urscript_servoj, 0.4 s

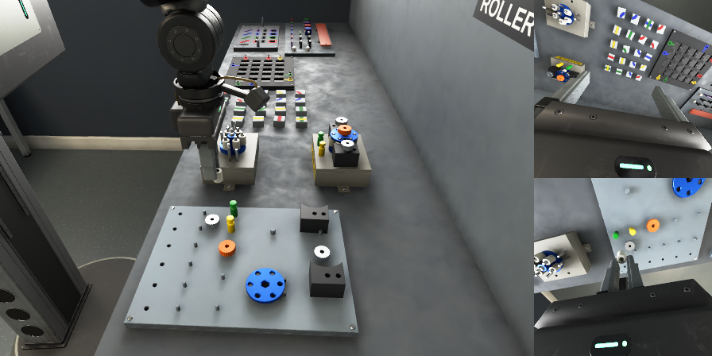R joints 108 26 -114 110 -70 10 -2, 492 -190 116, 0 0 -100, -8 -100 0, 15. L joints 132 15 -131 76 -74 46 143, 590 229 332, 0 0 -100, 0 100 0, 110. Torso joints 759. Base. Camera 573 -645 449, 2 79 -62, 100 -3 -2
servoj([1.8810, 0.4471, -1.9895, 1.9281, -1.2159, 0.1669, -0.0417]) # right
rq_move(221) # right
servoj([2.3110, 0.2586, -2.2811, 1.3345, -1.2983, 0.7984, 2.4955]) # left
rq_move(0) # left
set_torso([0.759])
set_base([0.000, 0.000, 0.0000])

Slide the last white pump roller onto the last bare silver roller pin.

servoj([1.8579, 0.1904, -1.9298, 1.8183, -1.2091, 0.2021, 0.1198]) # right
rq_move(255) # right
servoj([2.3127, 0.2587, -2.2812, 1.3344, -1.2992, 0.7998, 2.4946]) # left
set_torso([0.758])
